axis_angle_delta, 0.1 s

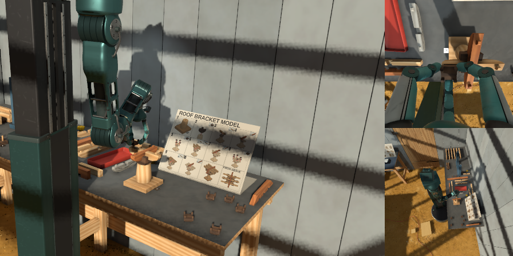R 68 330 185, 0 0 -100, 66 -75 0, 36, tips 0 -27 153, 23 13 152, -22 13 151. Base. Camera 591 -1051 696, -19 94 -29, 97 22 7

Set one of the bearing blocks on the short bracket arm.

position: -0.1 0.1 -0.4; gripper: 2.2; thumb: 0.0 0.5 -0.2; index: -0.5 -0.5 -0.2; middle: 0.0 0.0 0.1
base: 0.0 0.0 0.0
